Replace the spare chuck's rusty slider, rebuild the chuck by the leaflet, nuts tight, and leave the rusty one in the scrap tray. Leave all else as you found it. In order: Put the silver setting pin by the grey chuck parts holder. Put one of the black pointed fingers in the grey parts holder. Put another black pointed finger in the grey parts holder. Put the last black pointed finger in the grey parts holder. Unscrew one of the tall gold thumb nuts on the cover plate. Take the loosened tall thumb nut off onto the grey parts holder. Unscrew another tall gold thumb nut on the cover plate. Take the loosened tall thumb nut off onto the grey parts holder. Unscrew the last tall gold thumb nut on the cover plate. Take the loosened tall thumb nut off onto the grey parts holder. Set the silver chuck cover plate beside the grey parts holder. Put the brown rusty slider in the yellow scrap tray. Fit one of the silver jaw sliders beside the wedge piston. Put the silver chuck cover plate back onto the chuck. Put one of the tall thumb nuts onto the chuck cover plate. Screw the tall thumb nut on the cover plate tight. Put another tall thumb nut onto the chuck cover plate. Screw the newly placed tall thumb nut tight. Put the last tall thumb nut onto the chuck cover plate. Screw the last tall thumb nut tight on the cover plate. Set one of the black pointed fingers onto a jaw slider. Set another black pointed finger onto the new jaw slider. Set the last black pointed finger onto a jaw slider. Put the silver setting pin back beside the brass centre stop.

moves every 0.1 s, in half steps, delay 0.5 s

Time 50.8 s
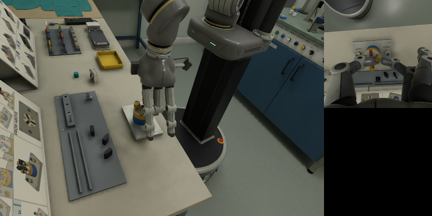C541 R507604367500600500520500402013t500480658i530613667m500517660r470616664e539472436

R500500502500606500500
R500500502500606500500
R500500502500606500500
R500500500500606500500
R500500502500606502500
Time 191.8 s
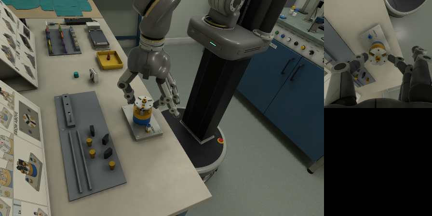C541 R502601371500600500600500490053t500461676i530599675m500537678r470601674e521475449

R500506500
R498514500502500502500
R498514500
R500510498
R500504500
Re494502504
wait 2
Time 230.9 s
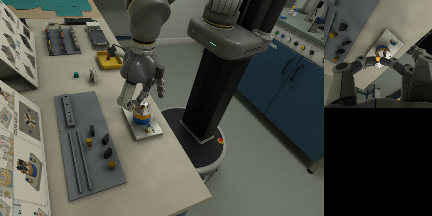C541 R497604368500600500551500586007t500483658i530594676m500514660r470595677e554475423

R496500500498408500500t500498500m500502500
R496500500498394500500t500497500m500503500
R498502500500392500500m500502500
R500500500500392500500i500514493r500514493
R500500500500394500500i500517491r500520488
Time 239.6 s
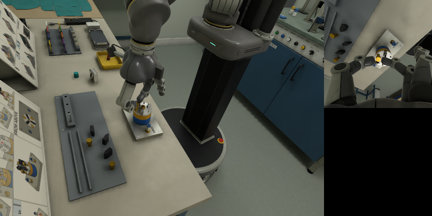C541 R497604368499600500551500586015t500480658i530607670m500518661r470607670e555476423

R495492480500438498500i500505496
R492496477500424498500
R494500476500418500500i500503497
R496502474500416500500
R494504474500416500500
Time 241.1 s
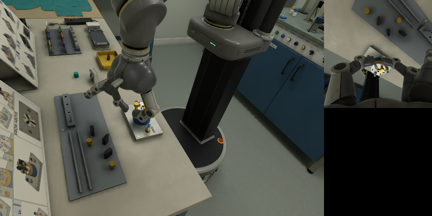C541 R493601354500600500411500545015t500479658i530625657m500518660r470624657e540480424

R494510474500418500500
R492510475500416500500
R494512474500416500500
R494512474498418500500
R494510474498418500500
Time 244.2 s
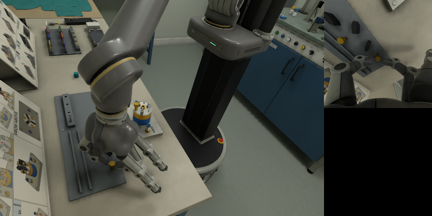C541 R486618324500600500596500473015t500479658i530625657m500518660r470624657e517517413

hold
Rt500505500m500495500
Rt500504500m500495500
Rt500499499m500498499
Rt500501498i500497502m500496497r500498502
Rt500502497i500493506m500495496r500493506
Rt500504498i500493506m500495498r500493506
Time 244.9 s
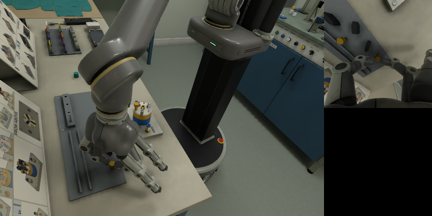C541 R486618324500600500596500473010t500482658i530625657m500515660r470624657e517517413

R500488504500498500500i500492506m500494498r500492506
R503464508500496500500t500505498i500492506m500494497r500492506
R508444525500486500500i500492506m500492496r500492506
R516434553500472500500t500506497i500492505r500492505
R524436576500462500500i500492505r500492505
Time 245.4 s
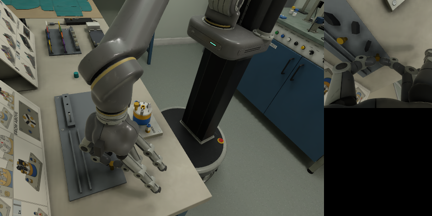C541 R486618324500600500596500473007t500483658i530622659m500513660r470622659e517517413

R527444588502456500500i500492505r500492505
R529454592502452498500i500492505r500492505
R529462594502450498500i500492504r500492504
R529468600502450498500
R532474602502448498500i500496502
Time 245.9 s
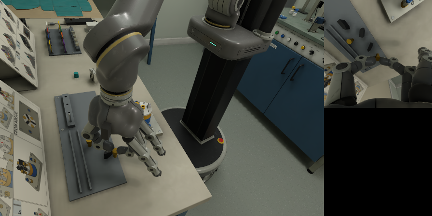C541 R488608330500600500599500485007t500483658i530610668m500513660r470610668e516505420

R531486596502450498500i500497501r500496501e508452578
R529498588502454500500e507464568
R519514567502464500500e503480546
R511528535502480498500
R505532512
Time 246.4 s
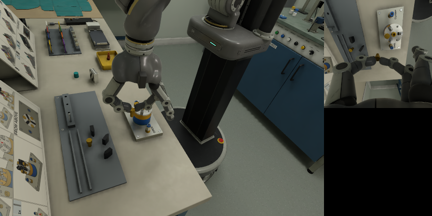C541 R496595356499600499595501530007t500483658i530598675m500513660r470598675e517482443

R500530502
R500520500
hold
hold
hold
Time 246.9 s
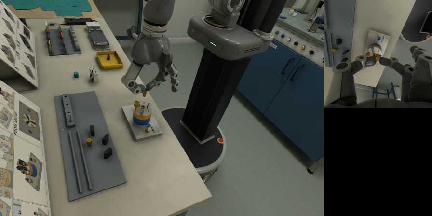C541 R503596376499600499578501563007t500483658i530595676m500513660r470594676e519473458

hold
hold
R502504500
R502508500
R502510500
R500510500
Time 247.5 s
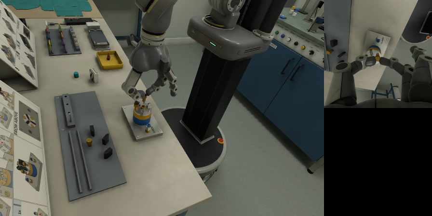C541 R503601376500600500578500562007t500483658i530595676m500513660r470594676e517475456

R500506500500508500500
R500502500500522500500
R500502500500556500500
R500502500500588500500
R500502498500602500500
R500502498500606500500
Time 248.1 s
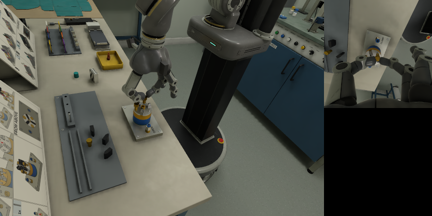C541 R503603376500600500578500562007t500483658i530595676m500514660r470594676e516476455

R500502500500608500500
R498502500500606500500
R498502500500606500500
R498502500500608500500
R500502500500608500500
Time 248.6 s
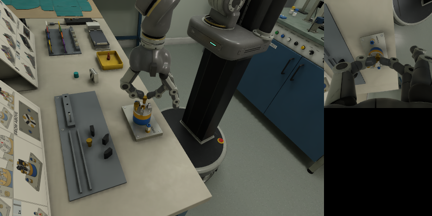C541 R503603376500600500600500506007t500483658i530595676m500514660r470594676e521474453

R500502500500606500500
R500502500500606500500
R500502500500606500500
R500502500500606500500
R500502500500608500500
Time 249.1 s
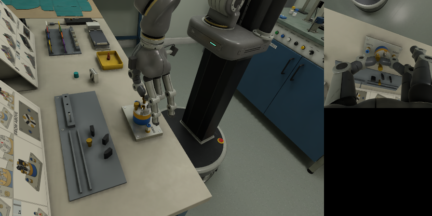C541 R503603376500600500555500417007t500483658i530595676m500514660r470594676e528471448

R500502500500608500500
R500502500500606500500
R500502500500606500500
R500502500500606500500
R500502500500606500500
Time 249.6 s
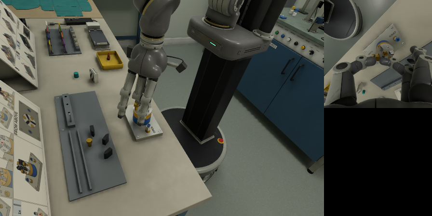C541 R502603376500600500456500410007t500483658i530595676m500513660r470594676e536469443

R500502498500606500500
R500502498500608500500
R500502498500608502500
R500502498502606502500
R498502498502606500500
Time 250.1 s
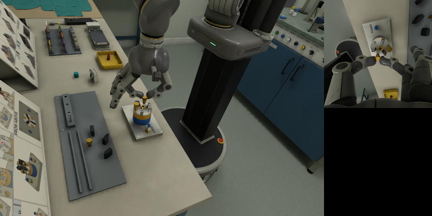C541 R502603377500600500400500493007t500483658i530595676m500513660r470594676e543468439

R498502500500606500500e521504484
R498500500500606500500
R498500500500606500500
R498502500500602500500
R498500500500564500500
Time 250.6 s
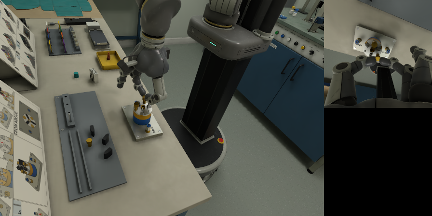C541 R503603377500600500444500583007t500483658i530595676m500514660r470594676e551469434

R498500500502522500500
hold
hold
R498500500500490500500t500504498m500493497
R498502500500476500500t500502499m500497499
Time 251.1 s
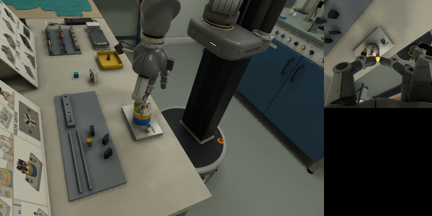C541 R503603377500600500542500591007t500483658i530595676m500514660r470594676e558470429

R496502502500442500500t500499500m500501500
R496502502500408500500t500498500m500502500
R496502500500392500500t500496500m500504500
R500500500500390500500m500503500
R502500500500392500500i500504498r500504498
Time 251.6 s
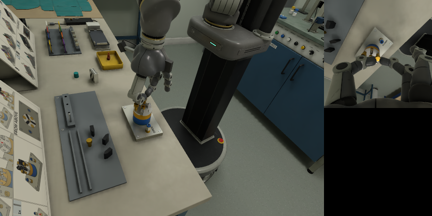C541 R503603377500600500548500588007t500484658i530595676m500514660r470594676e559471428

R500500500500394498500t500499500i500514492r500516492
R500500500500394498500t500501500i500520489r500520489
R500500500500394500500i500518489r500516490
R500500500500394500500i500513491r500515489
R500500498500394498500i500510492
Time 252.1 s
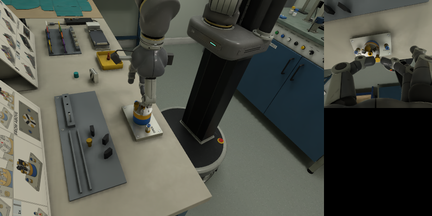C541 R502603377499600500468499595013t500481658i530595676m500517661r470594676e552469432

R498500498500394498500i500508494
R500500500500394500500r500505497
R502500500500394500500i500502498
R500500500500394498500
R500500500500394498500i500501499
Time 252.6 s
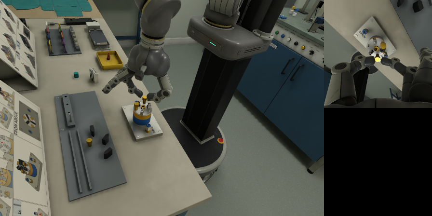C541 R502603377499600500402499520013t500481658i530616664m500517660r470615664e545469437

R500500500500394500500i500505496
R502500500500394500500i500505496e467506518
R500500500500394500500i500502498
R498500502500394500500
R502500502500394500500
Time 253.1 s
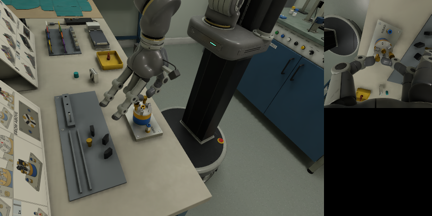C541 R503603376500600500433500426013t500481658i530622660m500517660r470624657e538469442

R502500500500394500500i500502498
R500500500500394500500i500503497
R500502500500394500500
R502502502500394500500
R500500502500394500500
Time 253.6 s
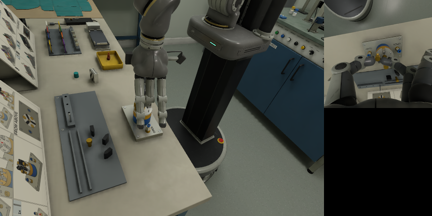C541 R503603376500600500530500405013t500481658i530623658m500517660r470624657e530471447

R500500502500394500500i500504496
R500500500500396500500
R500500500502404500500
R500500500500440500500
R498500500500480500500
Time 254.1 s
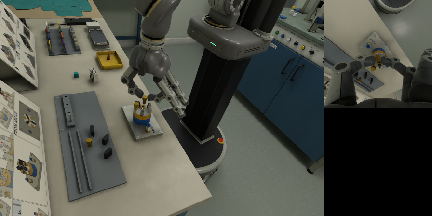C541 R503604376500600500598500478013t500481658i530622659m500517660r470624657e522473452

hold
R500500500500500500500
hold
R500500500500502500500t500503500i500503498m500496500
R502500500500510500500t500505500m500494500
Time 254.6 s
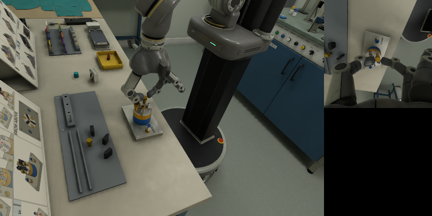C541 R503604377500600500579500561013t500481658i530622659m500517660r470624657e516476455

R502500500500520500500
R500500500500552500500t500500499m500499499
R500500500500584500500t500501498i500499501m500496497r500498501
R500502500500600500500t500503497i500493506m500494496r500493506
R500500498500606500500t500503498m500495497r500493506
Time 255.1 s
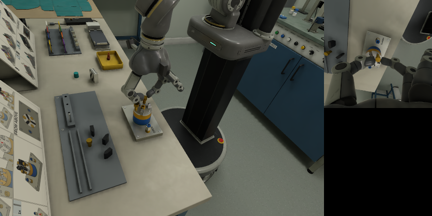C541 R503604377500600500579500562010t500482658i530623658m500516661r470624657e516476455

R500500498500608500500i500492506m500495498r500493505
R500500498500606500500i500492506r500492506
R500500500500606500500i500492505r500492505
R498502500500606500500i500493505r500494504
R498502500500606500500
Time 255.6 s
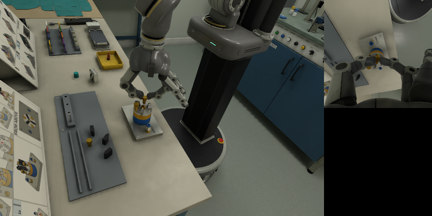C541 R503604377500600500600500497008t500483658i530621660m500514660r470621660e520474453

R498502500500606500500
R498502500500608500500
R498502500500608500500
R498502500500606500500i500499500r500499501
R500500500500606500500
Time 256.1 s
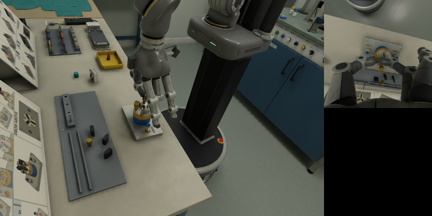C541 R503603376500600500548500412008t500483658i530610668m500514660r470610668e528471448

R500500500500606500500
R500502500500606500500
R500502500500606500500
R500502500500606500500e521500486
R500500500502606500500
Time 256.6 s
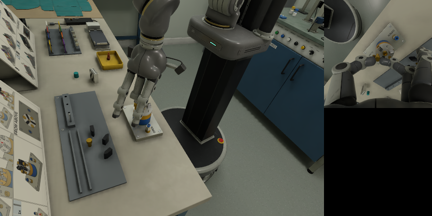C541 R502603376500600500448500415008t500483658i530608669m500514660r470609669e535469443

R500500500502606500500
R500502500500606502500
R500502500500606502500t500504498i500498502m500495498r500497502
R500502500500606500500t500505498i500495503m500494498r500494503
R500502500500606500500t500505497i500493504m500493497r500493504
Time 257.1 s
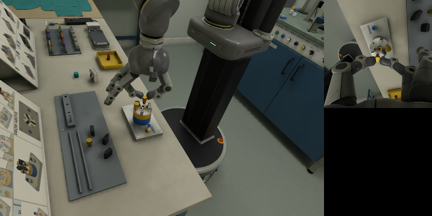C541 R502603377500600499400500502008t500483658i530608669m500514660r470608669e542469439

R500502500500606500500i500493504r500493504
R500502500502606500500t500505497i500493504r500493504
R500502500502606500500
R500502498500604500500i500495502r500496502
R500500500500570500500
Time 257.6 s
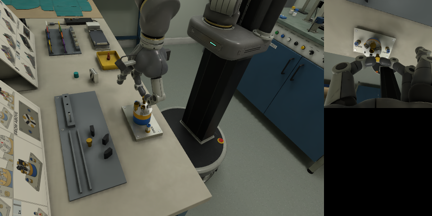C541 R503603377500600499451500587007t500483658i530605671m500514660r470604671e550469434

R500500500500526500500
hold
hold
R498502500500490500500t500503498m500495498r500499500e490498505
R498502500500476500500t500501500m500499500r500499500
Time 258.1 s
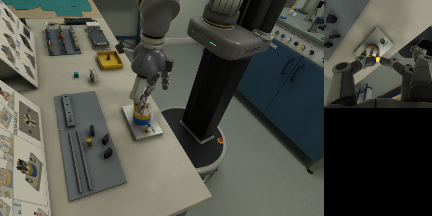C541 R503603377500600500546500589007t500483658i530596676m500514660r470597676e558470428

R498502500500442500500t500499500m500501500r500501500
R498502500500408500500t500497500m500503500r500501500
R498502500500394500500
R498500500500392500500
R500498500500392500500t500499500i500512494r500512494
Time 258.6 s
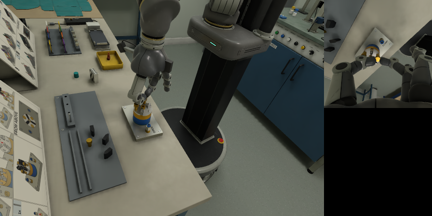C541 R503603377500600500546500589007t500483658i530595676m500514660r470595676e558471428

R500498500500392500500i500520489r500517490
R498500500500394500500i500520488r500516490
R498500500500394500500i500516489r500512492
R500500500500394498500i500512491r500512490
R500500500500394498500i500508493r500510492
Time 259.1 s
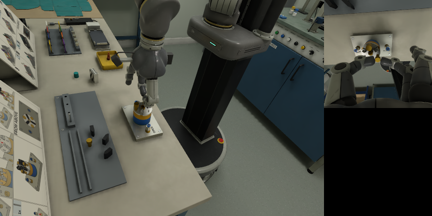C541 R502604377500600500459500591013t500480658i530595676m500517660r470597676e552469432

R500500500500394500500i500505496r500507494
R500500498500394500500
R500500500500392500500i500504496r500501499
R500500500500394498500i500502498
R502500500500394498500
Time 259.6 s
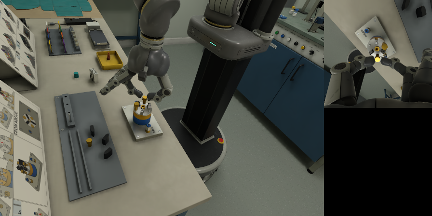C541 R502604377500600500401500510013t500480658i530622660m500517660r470619662e544469437

R502500500500394500500i500503497
R500500500500394500500
R500500500500394500500
R500500500500394500500e467508520
R502500502500394500500
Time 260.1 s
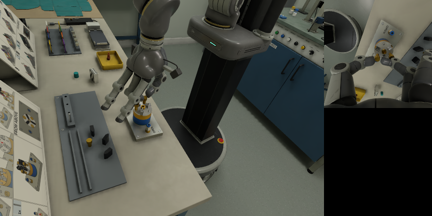C541 R502604376500600500441500419013t500480658i530623659m500517660r470624657e537469442

R500500502500394500500
R500500500500394500500
R500500500500394500500
R500500500500394500500
R500500502500394500500
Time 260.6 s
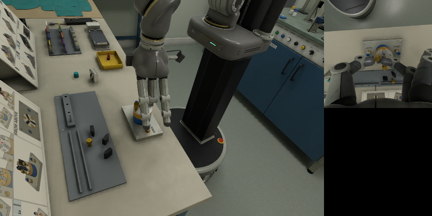C541 R503604376500600500540500409013t500480658i530623659m500517660r470624657e530471447

R500500502500394500500
R500500502500396500500
R500500500500404500500
R500500500500440500500
R500500500500478500500
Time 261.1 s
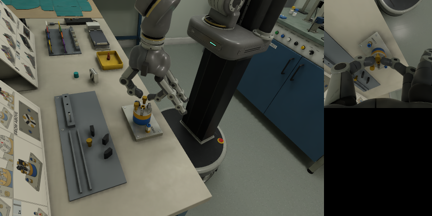C541 R503603376500600500599500489013t500480658i530623659m500517660r470624657e522473452

hold
hold
R500500500500510500500t500504500i500502498m500497500
R500500500500524500500t500505500m500495500
R500500500500558500500t500505500m500495500
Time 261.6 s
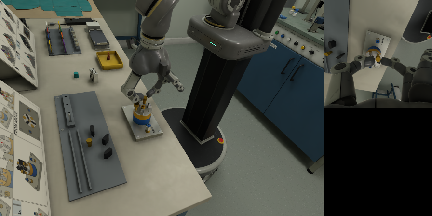C541 R503603377500600500578500563013t500480658i530623659m500517660r470624657e516476456

R500500500500588500500t500504500m500499500
R500500498500602500500t500500499m500497498
R500502498500606500500t500502498i500500499m500495497r500495504
R500502498500606500500i500497502r500493506
R500500498500606500500i500497503m500494498r500493506
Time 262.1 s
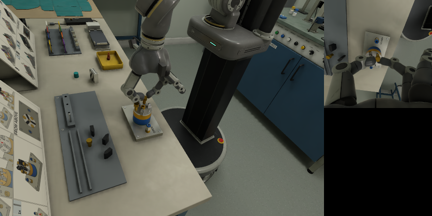C541 R503604377500600500586500551008t500483658i530622660m500515660r470624657e516476455

R500500498500606500500i500499501r500492506
R500500500500606500500
R498500500500606500500i500499500m500495498r500495504
R498500500500606500500t500504498i500499501r500494504
R498500500500606500500
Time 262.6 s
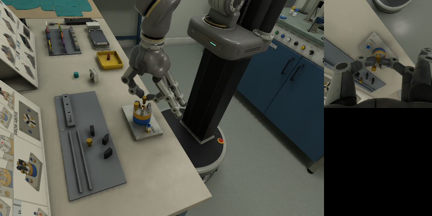C541 R503604376500600500589500455007t500483658i530616664m500514660r470620661e524473451

R498500500500608500500i500497502r500498501
R498500500500608500500i500499501r500499500
R500500500500606500500
R500500500500606500500
R500500500500606500500
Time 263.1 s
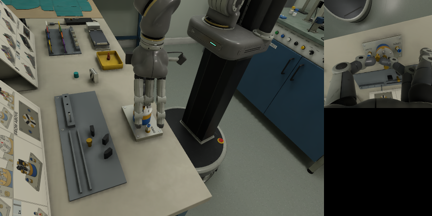C541 R503603376500600500506500400007t500483658i530616664m500513660r470610668e531470446

R500500500500606500500
R500500500500606502500
R500500500500606502500i500499500r500498501
R500500500500606500500t500505497i500498501m500494497r500495503e519500487
R500500500500606500500t500506497i500497502m500493497r500494504
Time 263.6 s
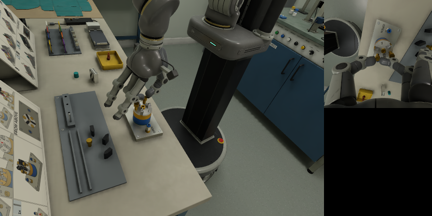C541 R502603376501600500417500445007t500483658i530614666m500513660r470608669e538469441

R500500500500606500500i500499500m500492496r500493504
R500500498500606500500i500501499r500492504
R500502500500606500500
R500502500502606500500i500503498r500495502
R500500498502606500500
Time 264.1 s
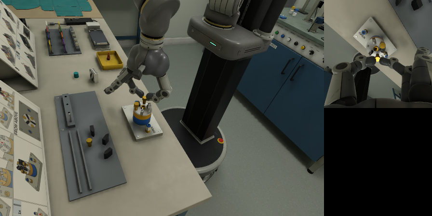C541 R502603377500600500410500544007t500483658i530609669m500513660r470605671e545468437

R500500498500606500500
R500500500500602502500
R500500500502564502500
R498500500500522500500
hold
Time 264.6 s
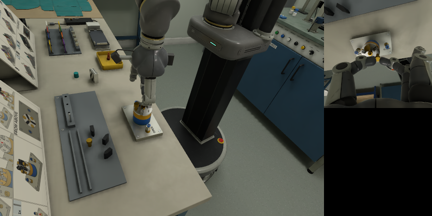C541 R503603377500600500493500600007t500483658i530604673m500514660r470596675e553469432

hold
R498500500502490500500t500504497i500503498m500493497
R498500500502474500500t500502499i500501499m500497499
R498502500500440500500t500499500i500501500m500501500
R498502500500408500500t500498500m500502500
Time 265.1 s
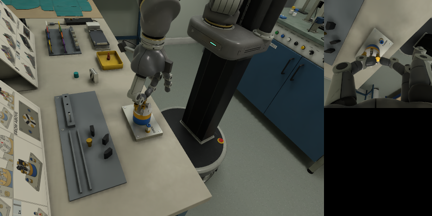C541 R503603377500600500551500586007t500483658i530605672m500514660r470595675e559471428

R496502500500392500500t500496500i500502499m500503500
R498500500500390500500
R500498502500392498500i500501500m500502500r500502499
R500500502500394498500t500499500i500510493r500514493
R500500500500394500500i500509494r500517491
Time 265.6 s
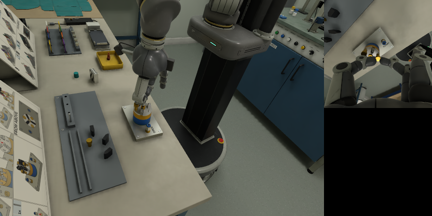C541 R503603377500600500521500598007t500483658i530603673m500514660r470595675e557470429

R500500498500394500500i500515489r500520488
R500500498500394498500t500501500i500510492r500516488
R500500500500392498500i500510492r500512491e466500523
R500500500500394500500r500507494
R500500500500394500500i500504496r500504497
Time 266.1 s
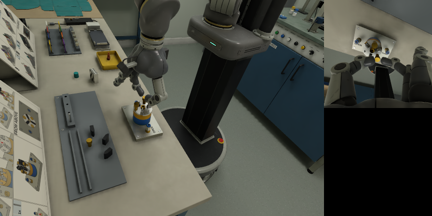C541 R502604377500600500425500567014t500480658i530609670m500517661r470603672e549469434

R502500500500394498500
R500500500500394498500i500503497r500503497
R500500500500394500500i500503497r500502498
R500500500500394500500i500503497
R500500500500394500500i500503497r500502498
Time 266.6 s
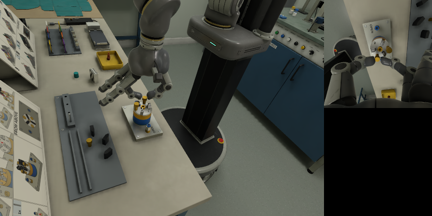C541 R502604376500600500405500469013t500481658i530623659m500517661r470624658e541469439

R500500500500394500500i500503497
R502500500500394500500i500503497
R502500500500394500500
R500500502500394500500i500503497
R500500502500394500500i500503497
